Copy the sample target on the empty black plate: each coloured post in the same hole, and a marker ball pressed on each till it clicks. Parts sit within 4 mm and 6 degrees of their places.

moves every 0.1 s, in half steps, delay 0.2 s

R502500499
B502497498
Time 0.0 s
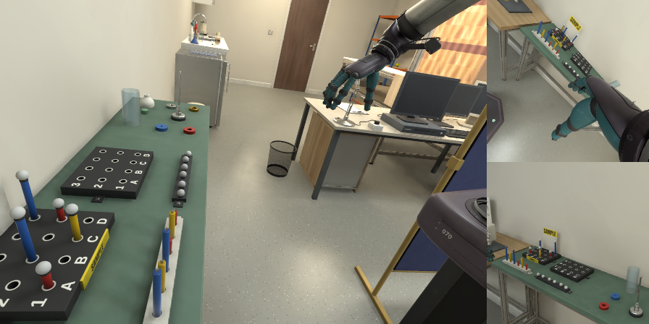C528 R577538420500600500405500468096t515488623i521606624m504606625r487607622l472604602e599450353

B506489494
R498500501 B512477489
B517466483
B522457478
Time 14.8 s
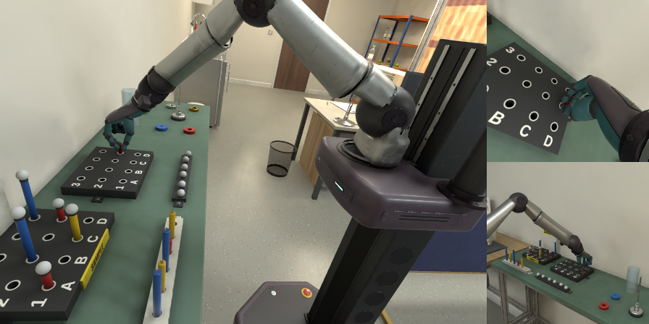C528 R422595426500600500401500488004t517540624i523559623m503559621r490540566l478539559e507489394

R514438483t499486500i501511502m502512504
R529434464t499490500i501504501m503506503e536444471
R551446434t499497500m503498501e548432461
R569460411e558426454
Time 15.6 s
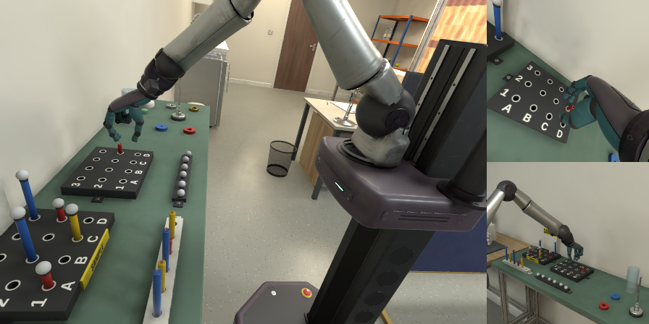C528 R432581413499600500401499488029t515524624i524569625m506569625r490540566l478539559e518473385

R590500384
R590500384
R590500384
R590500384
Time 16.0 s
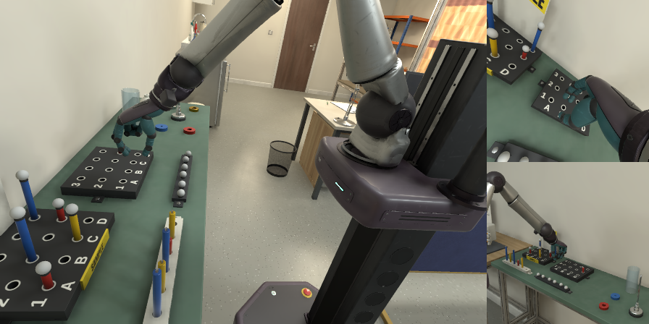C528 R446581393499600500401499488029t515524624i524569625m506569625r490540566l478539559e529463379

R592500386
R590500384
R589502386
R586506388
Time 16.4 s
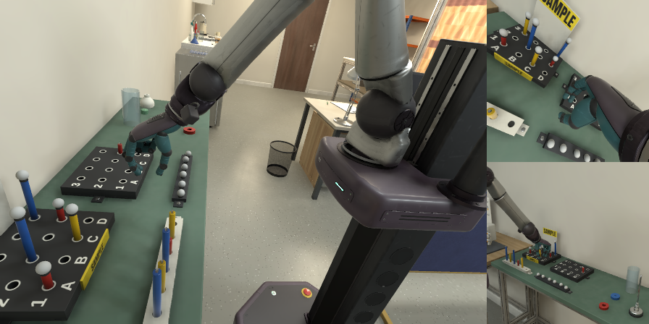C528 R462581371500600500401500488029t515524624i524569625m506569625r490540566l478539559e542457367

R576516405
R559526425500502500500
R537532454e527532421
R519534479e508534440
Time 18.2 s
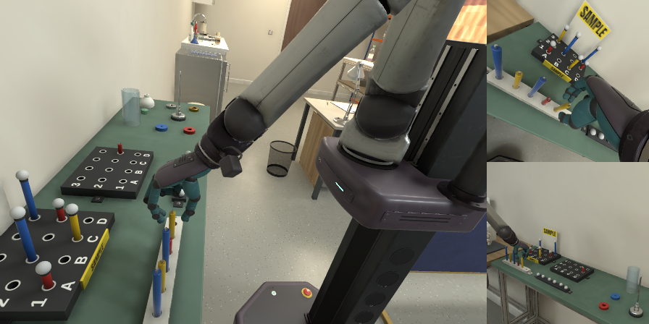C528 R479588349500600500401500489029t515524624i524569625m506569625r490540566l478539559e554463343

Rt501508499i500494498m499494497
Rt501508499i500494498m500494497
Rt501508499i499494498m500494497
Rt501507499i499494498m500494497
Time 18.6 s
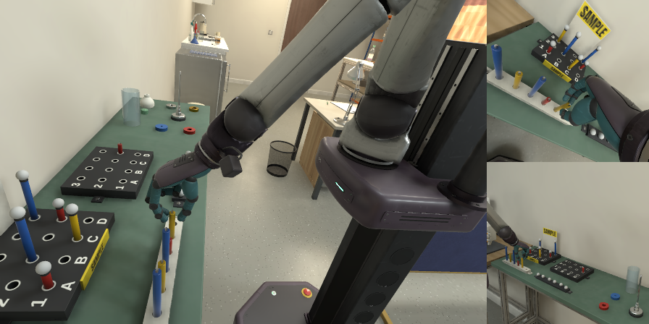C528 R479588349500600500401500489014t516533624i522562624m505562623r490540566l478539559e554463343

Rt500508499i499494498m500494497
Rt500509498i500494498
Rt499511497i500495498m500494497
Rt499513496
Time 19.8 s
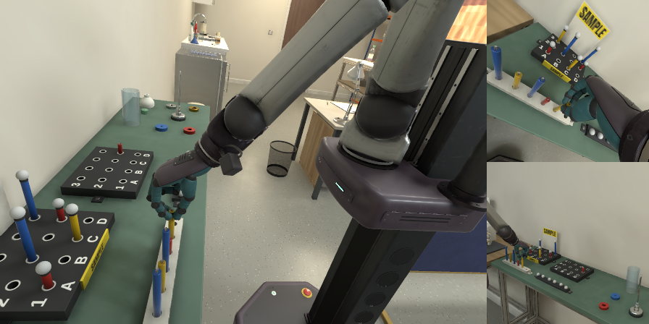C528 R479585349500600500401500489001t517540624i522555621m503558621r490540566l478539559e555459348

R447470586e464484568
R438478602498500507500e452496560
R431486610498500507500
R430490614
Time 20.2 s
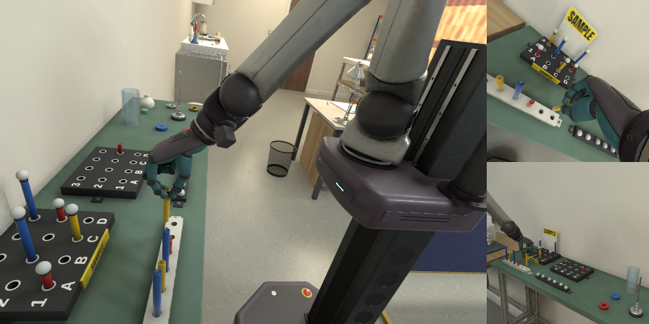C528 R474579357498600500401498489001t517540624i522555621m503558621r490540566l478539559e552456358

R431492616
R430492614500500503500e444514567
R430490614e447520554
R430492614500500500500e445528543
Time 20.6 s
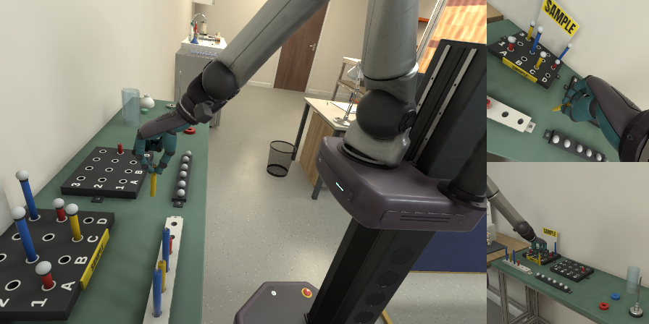C528 R462577375496600499401496489001t517540624i522555621m503558621r490540566l478539559e543456369

R430492614500500497500
R430494614502500496500
R430498614502500493500
R435504605
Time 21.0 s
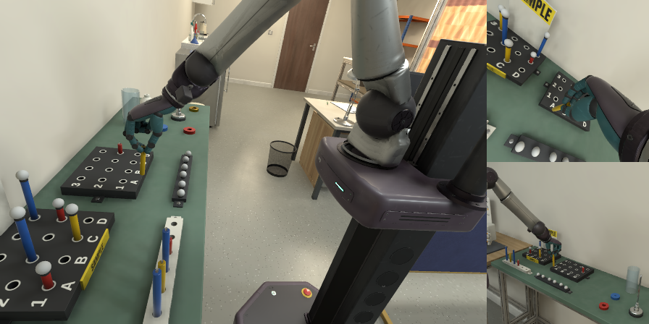C528 R448576396496600499401496489001t517540624i522555621m503558621r490540566l478539559e531462379

R444516588500500494500
R462524563
R479530537
R493524517
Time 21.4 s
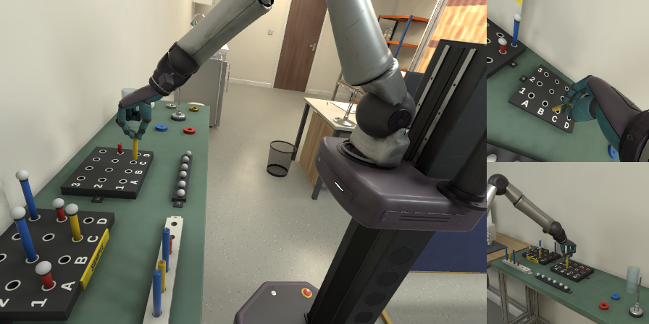C528 R438577411499600500401499489001t517540624i522555621m503558621r490540566l478539559e523469382

hold
R501506502
hold
hold
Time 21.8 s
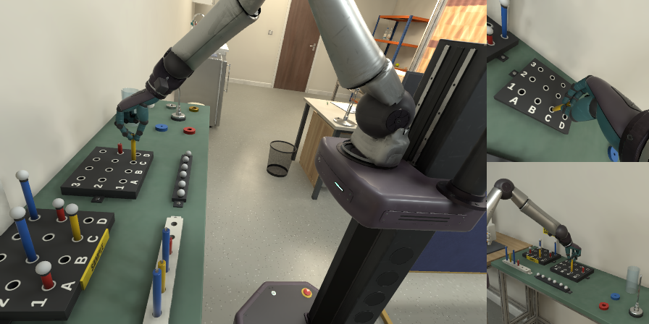C528 R436581416500600500401500489001t517540624i522555621m503558621r490540566l478539559e518473384

hold
R503500497
R503502495
R502506496
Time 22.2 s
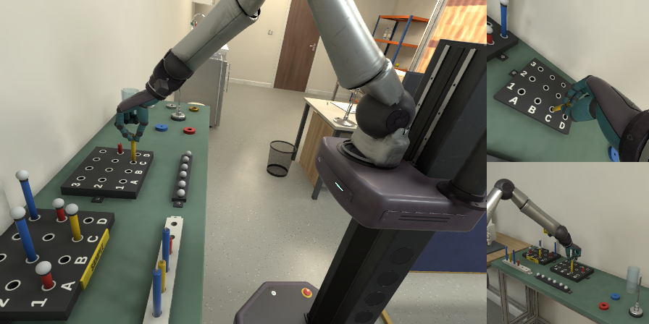C528 R436581416500600500401500489001t517540624i522555621m503558621r490540566l478539559e518473384

R500508500
R501516502
R503524500
R502526499
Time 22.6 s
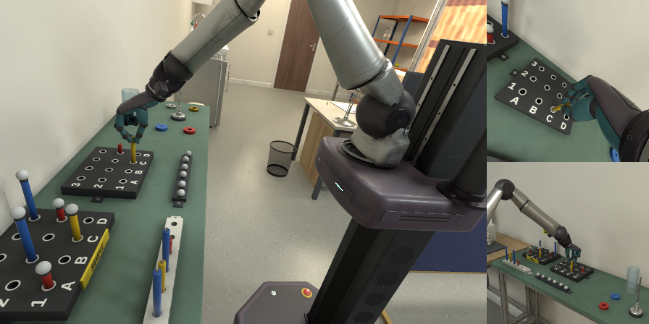C528 R436583415500600500401500489001t517540624i522555621m503558621r490540566l478539559e518473384

R502524499
R502516499
R503508500
hold
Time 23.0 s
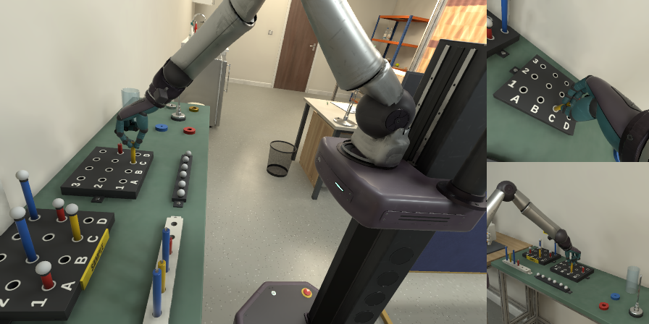C528 R436587415500600500401500489001t517540624i522555621m503558621r490540566l478539559e516475385

hold
hold
Rt499508497i500498499m501495497
R501496502t500503499i500499500m500498499
R501494502t500499500i500501500m500501500
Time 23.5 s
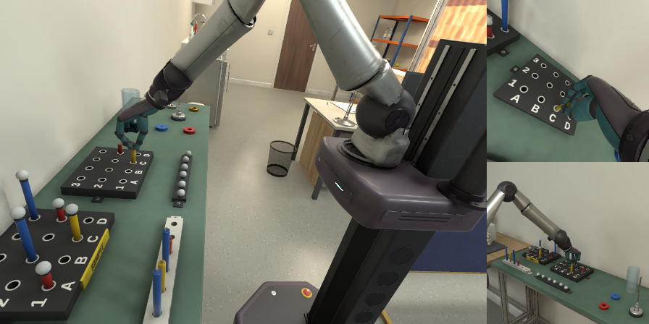C528 R436588415500600500401500489001t517540624i522555621m503558621r490540566l478539559e516476386

R501488502t500497500i500503500m500503500
R503472500t500495500i500505501m499505501
R503452497t499485500i501514503m500512503
R511440482t499487500i501512503m502511503
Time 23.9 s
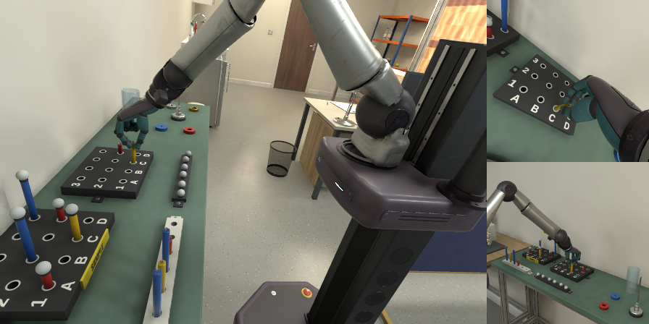C528 R436586415500600500401500489008t517537624i522558622m503561621r490540566l478539559e516475385

R521436466t499491500i501506502m503505502
R537446436m503499501
R549460413i501499501
R558476394m501499501
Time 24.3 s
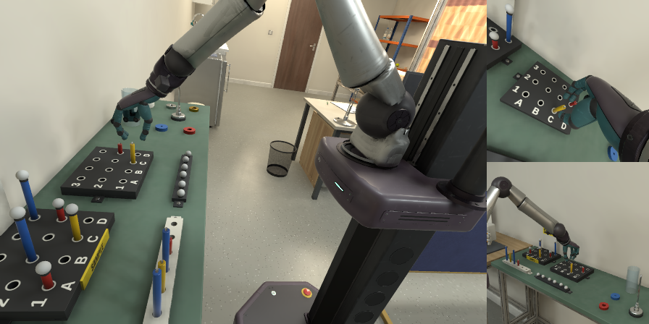C528 R438576411500600500401500489030t516525624i523568625m506570624r490540566l478539559e523469380

R562488388
R565494385i500501500
R565498385e560466469
R565498385e560468472
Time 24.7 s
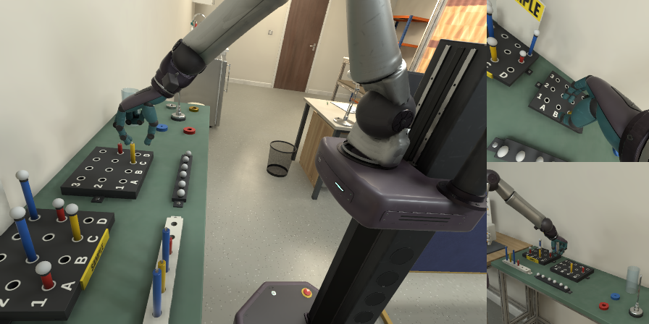C528 R446573395500600500401500489030t515524624i524568626m506569625r490540566l478539559e531463375

R565498385e557474471
R565498385e556478467
R565500385e555482463
R565500385e556488454
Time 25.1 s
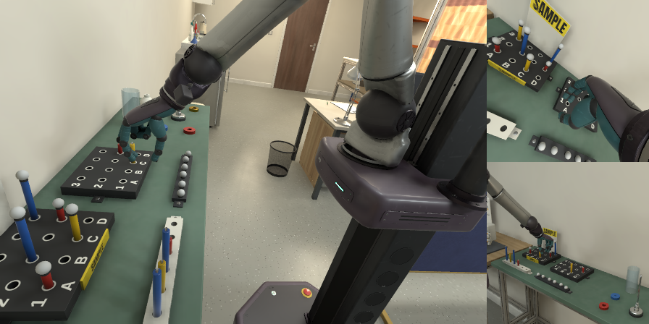C528 R458573373500600500401500489030t515524624i524569626m506569625r490540566l478539559e544456368

R565500385e560496438
R565498385e567504418
R565500385e578514401
R565502385e587526390
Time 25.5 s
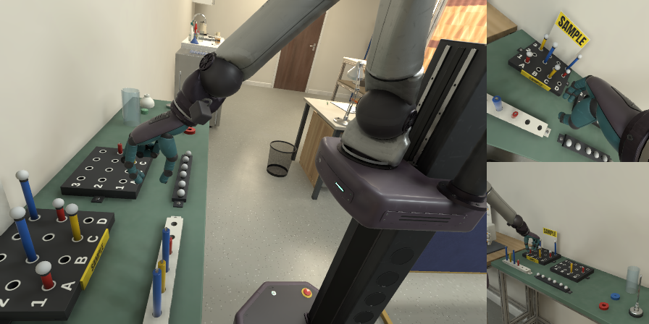C528 R468573353500600500401500489030t515524624i524569626m506569625r490540566l478539559e553455359

R563506390e591538389
R555514405e576538407
R542522426e551534434
R527530455e512520468
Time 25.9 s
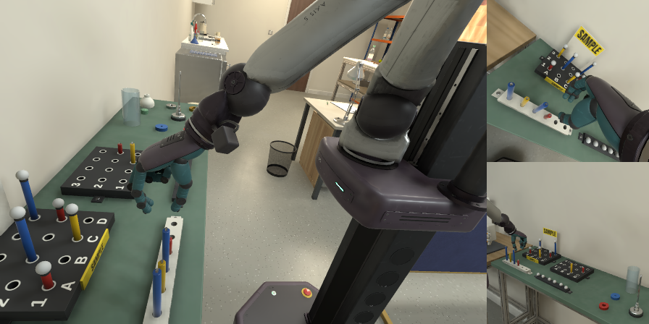C528 R477574337500600500401500489030t515524624i524569626m506569625r490540566l478539559e564458345

R513532478e483506496
R506524495e475500508
Re482498507
Re494500502
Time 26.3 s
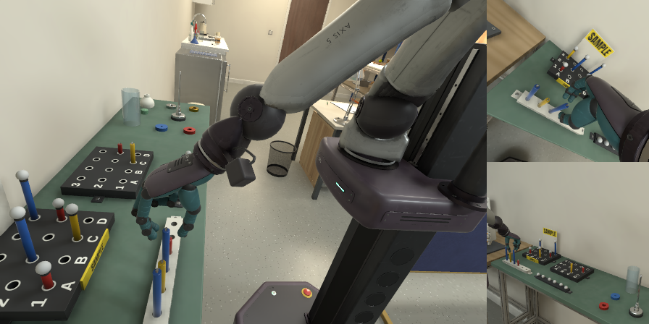C528 R481579329500600500401500489030t515524624i524569626m506569625r490540566l478539559e569462338

Re497500500
Re500500500
Re500502500
Re502502499
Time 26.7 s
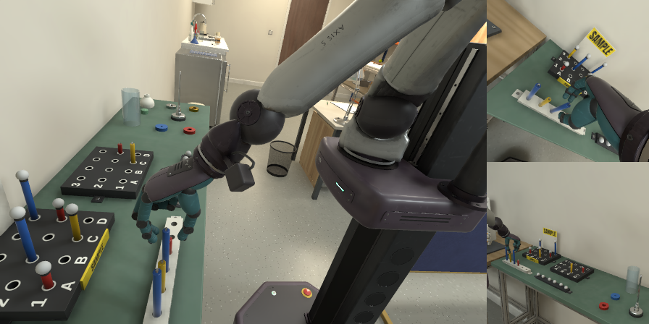C528 R481580329500600500401500489030t515524624i524569626m506569625r490540566l478539559e567462339

Re500502497
Re500500497
Re499500498
Re500502500
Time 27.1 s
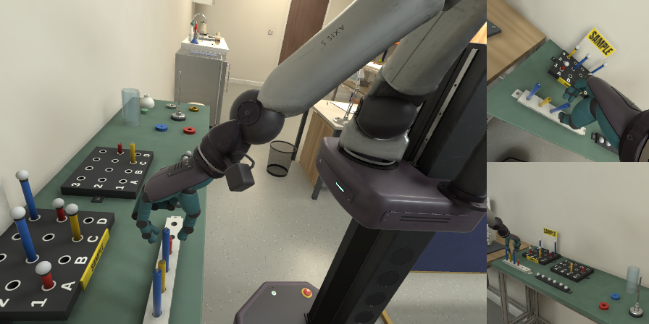C528 R481580329500600500401500489030t515524624i524569626m506569625r490540566l478539559e567462339

Re502502499
Re502502499
Re500500497
Re499500498
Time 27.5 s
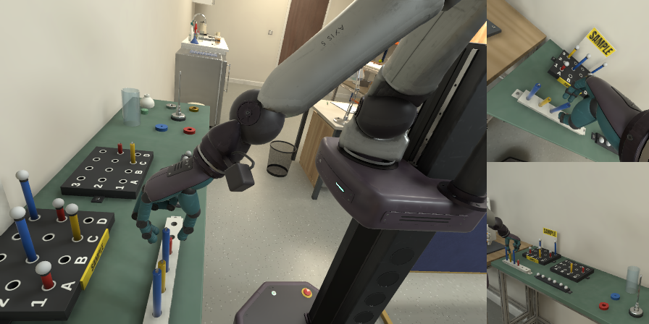C528 R481580329500600500401500489030t515524624i524569626m506569625r490540566l478539559e567462339

Re499500498
Re502502499
Re502502499
Re502502499
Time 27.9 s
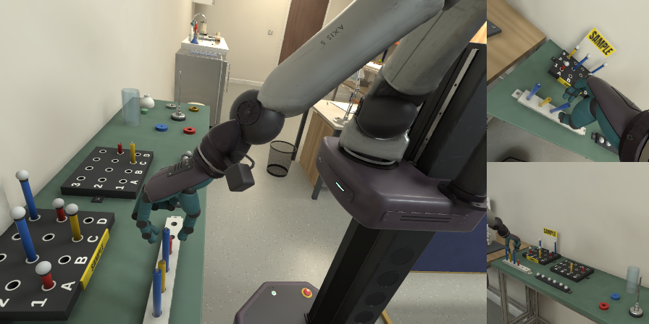C528 R481580329500600500401500489030t515524624i524569626m506569625r490540566l478539559e566462339

Re502500499
Re500500500
Re500500500
Rt499505501i498497501m498497501
Rt499507500i499494499m498494498
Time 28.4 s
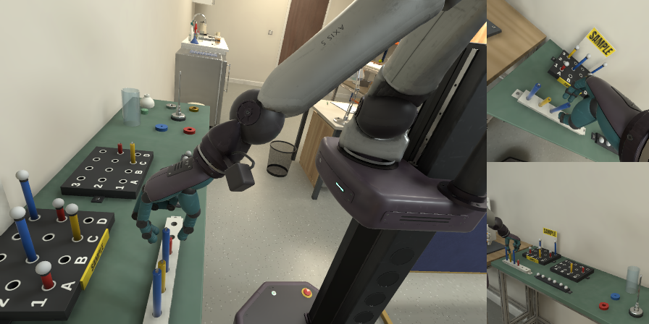C528 R481580329500600500401500489030t515524624i524569626m506569625r490540566l478539559e567462339

Rt500508500i499494499m498494498
Rt501509499i500494498m499494497
Rt502509499i499494498m500494497
Rt502509499i499494498m500494497
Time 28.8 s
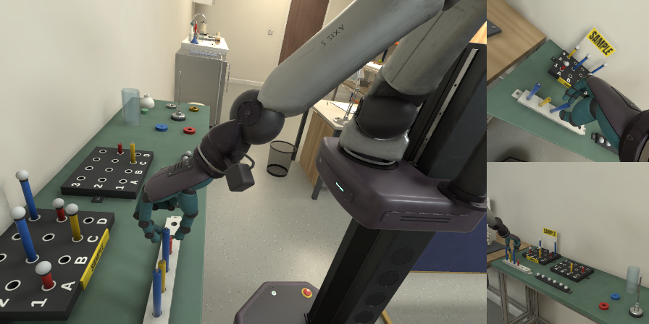C528 R481580329500600500401500489019t515530625i522564625m504564624r490540566l478539559e566462339

Rt502509498i499494498m500494497
Rt501510498i500494498m500494497
Rt500512496i500494498
Rt499512496
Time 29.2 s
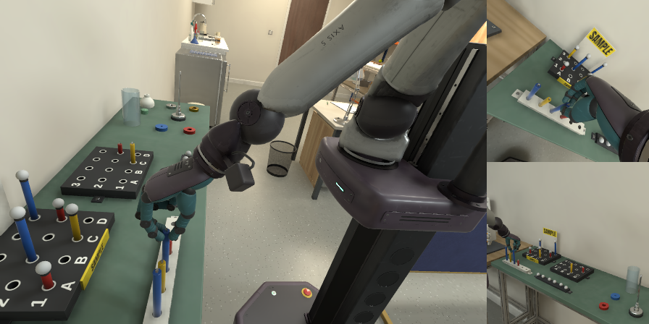C528 R481580329500600500401500489004t517539624i522558623m504558621r490540566l478539559e566462339

Rt498513495
Rt498513495i499496498
Rt498514494
hold
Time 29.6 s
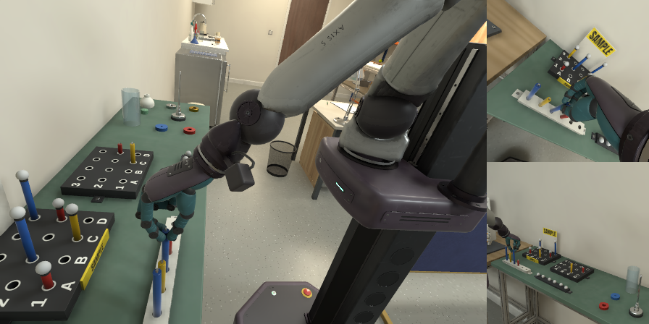C528 R481580329500600500401500489002t517541624i522557623m504558621r490540566l478539559e566462339

R503496503
R501480504
R500458506
R497434508
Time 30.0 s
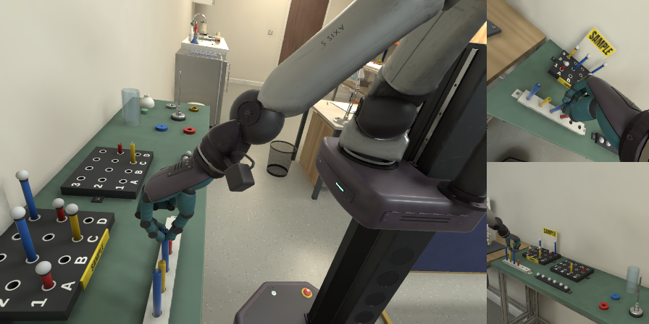C528 R481579329500600500401500489001t517542623i522557623m503559621r490540566l478539559e568462338

R492416515
R476410537
R457414561
R439436585
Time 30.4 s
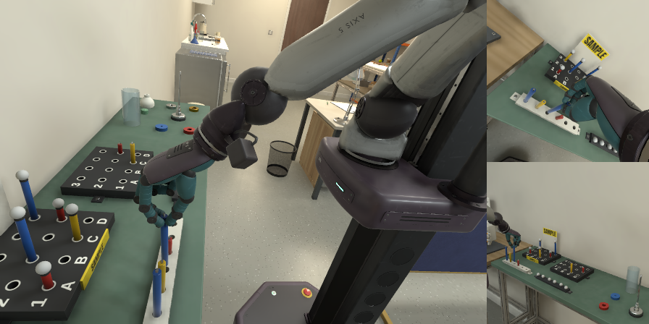C528 R481571330500600500401500489001t517542623i522557623m503559621r490540566l478539559e576463335

R426464601e429476546
R421488611e407482552
R420500612e400490553
R420506612e399500548
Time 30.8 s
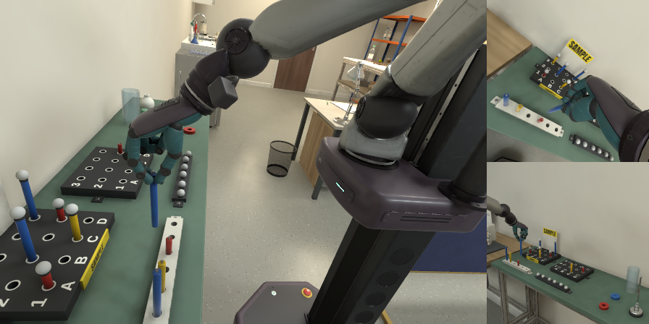C528 R470559344500600500401500489001t517542623i522557623m503559621r490540566l478539559e568459341

R420508612e401508544
R418508613e401516541
R420508615e402524540
R420510615e402530540
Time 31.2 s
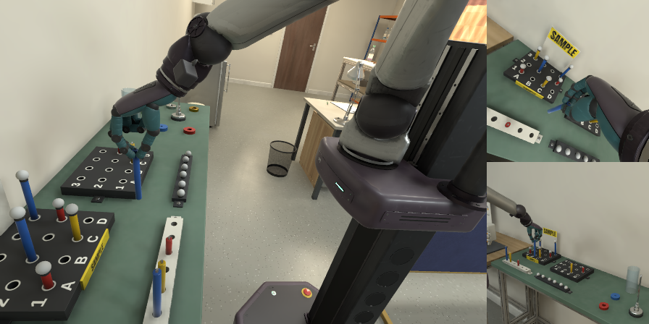C528 R458560360500600500401500489001t517542623i522557623m503559622r490540566l478539559e556460347

R420510615e405536543
R418510613e405542546
R420510612e407546549
R421510614e410550552
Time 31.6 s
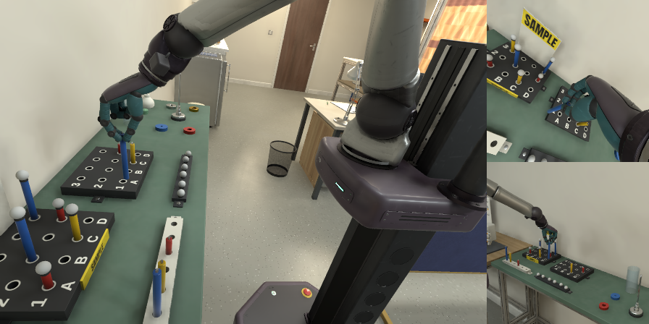C528 R443563381500600500401500489001t517542623i522557623m503559622r490540566l478539559e536466355

R421510614e412556558
R420510615e416560565
R418510613
R420512612
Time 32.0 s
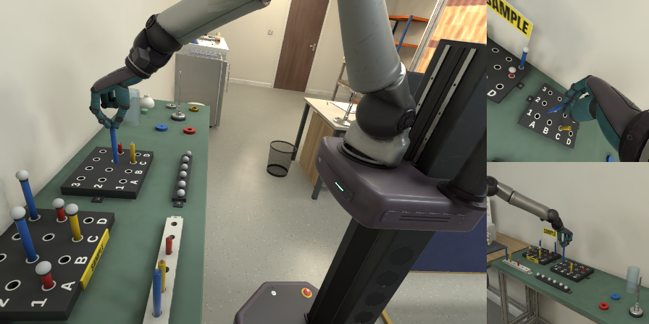C528 R431564397500600500401500489001t517542623i522557623m503559622r490540566l478539559e524472362

R423516609
R434524595
R448532577
R468536546
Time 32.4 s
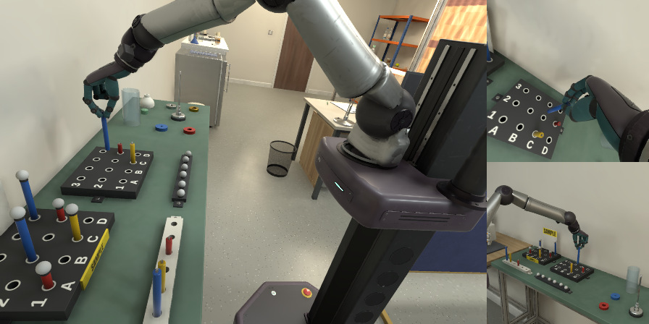C528 R417566415501600500401501489001t517542623i522557623m503559622r490540566l478539559e511484374

R486532523
R497522508
R501510502
hold
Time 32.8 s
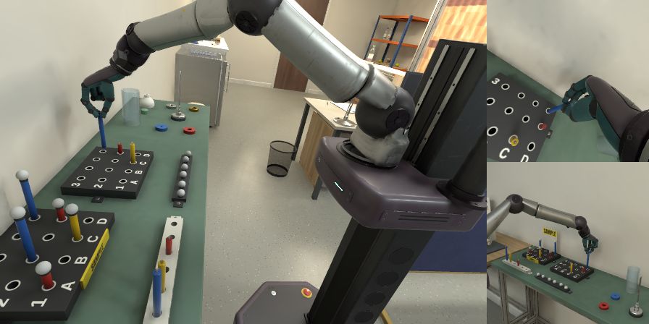C528 R410573425500600499401500489001t517542623i522557623m503559622r490540566l478539559e505493383

hold
hold
hold
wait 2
R502498499
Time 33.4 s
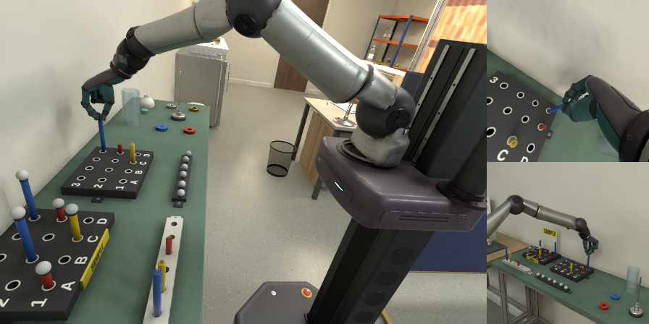C528 R410574425500600500401500489001t517542623i522557623m503559622r490540566l478539559e504494383

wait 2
R500500500
R497502500
R497504500
R498508501
R500516500
R501524502
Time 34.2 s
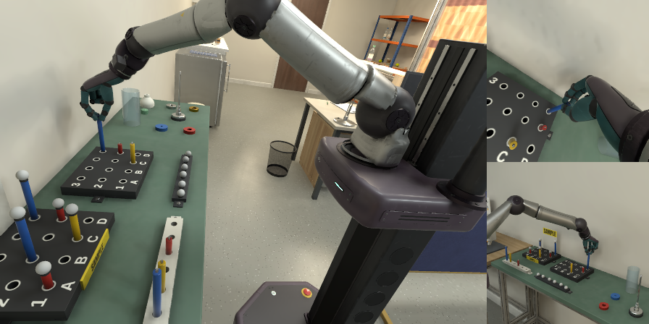C528 R409574425500600500401500489001t517542623i522557623m503559622r490540566l478539559e504494383

R503526500
R503524500
R503516500
hold
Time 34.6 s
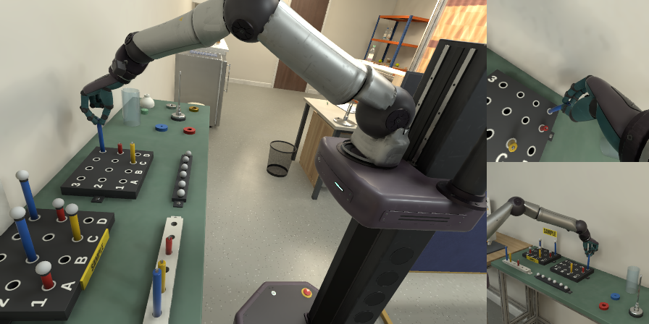C528 R409578425500600500401500489001t517542623i522557623m503559622r490540566l478539559e503496384

hold
R503498500
hold
hold
Rt498502499i500498499m500497498
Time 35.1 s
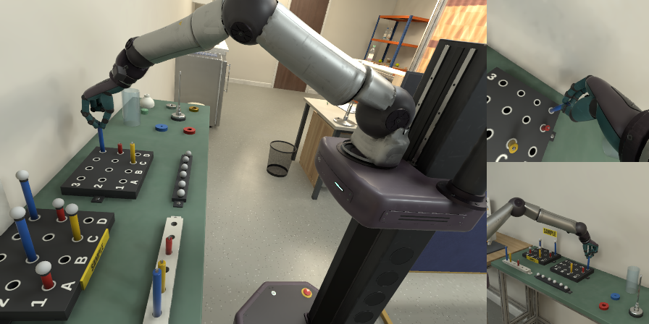C528 R409580425500600500401500489001t517542623i522557623m503559622r490540566l478539559e503497384

R503496500t499500500i500499500m500499500
R503492500t500498500i500502500m500502500
R503488500t500497500i500505501m500505501
R503472500t500487500i500511501m500510501
R503456497t499485500i501512502m502512502
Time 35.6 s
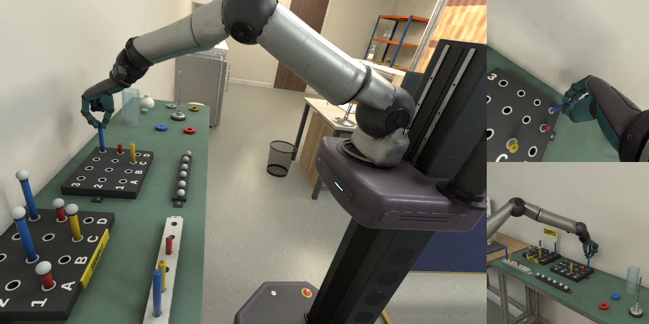C528 R409579425500600500401500489004t517540624i522558623m503560622r490540566l478539559e503497384

R514442483t499489501i501507502m502506503
R528442462501500502500i501501501m502499502
R550454433501500504500
R567474407500500506500t499499500m501498500e560422432
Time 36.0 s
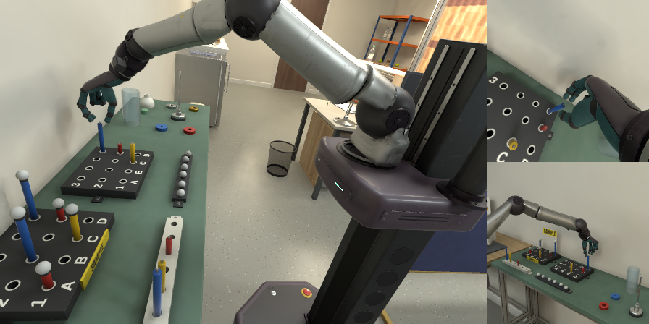C528 R410572424500600500401500489030t516526624i523570625m505572625r490540566l478539559e506491381

R578492392498500507500
R583506385500500506500
R585514384
R585516384
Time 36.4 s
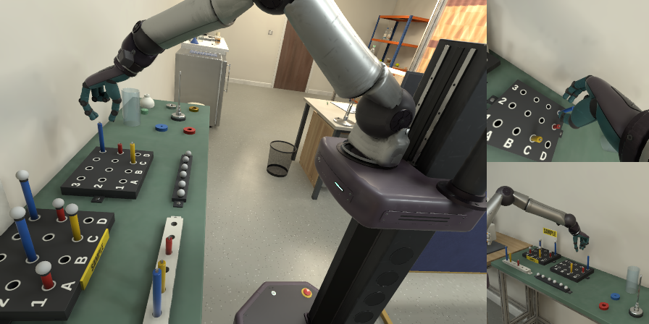C528 R420568409496600499401496489029t515525624i523569625m506569625r490540566l478539559e516478369

R585516384
R583514385
R583514385
R583516385
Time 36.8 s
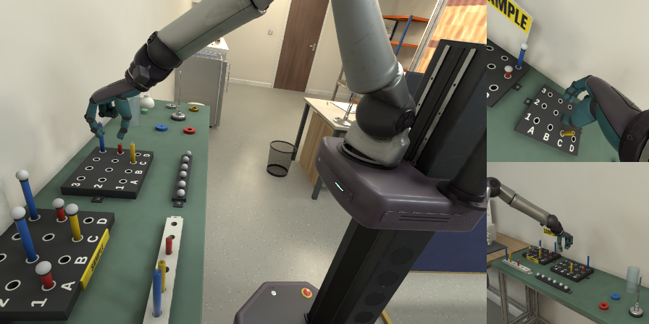C528 R432570392495600500401495489029t515525624i523569625m506569625r490540566l478539559e525471362

R583516385
R584516387
R584516387
R584516387
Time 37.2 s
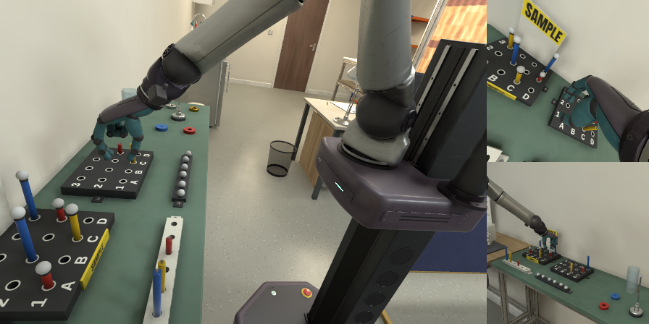C528 R445573372495600500401495489029t515525624i523569625m506569625r490540566l478539559e537465355

R584516387
R584516387
R583516388500500497500
R582516387499500496500
